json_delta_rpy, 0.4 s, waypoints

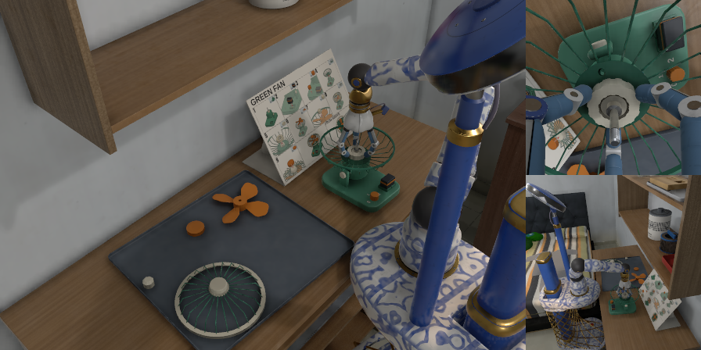R 450 -111 139, -1 0 -100, -76 65 1, 51, tips 0 -33 147, 29 17 146, -29 17 146. Base. Camera -500 849 1190, 64 -41 -65, -58 -82 -4

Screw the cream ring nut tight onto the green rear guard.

{"arm": {"position": {"x": -0.1, "y": 0.0, "z": 0.2}, "rotation": {"roll": 0.0, "pitch": 0.0, "yaw": -19.3}, "grip": 0.24, "thumb": {"thumb_x": 0.0, "thumb_y": 22.6, "thumb_z": -9.6}, "index": {"index_x": -29.4, "index_y": -16.6, "index_z": -14.7}, "middle": {"middle_x": 29.4, "middle_y": -17.5, "middle_z": -15.4}}, "base": {"forward": 0.1, "left": 0.1, "turn_left": 0.0}}
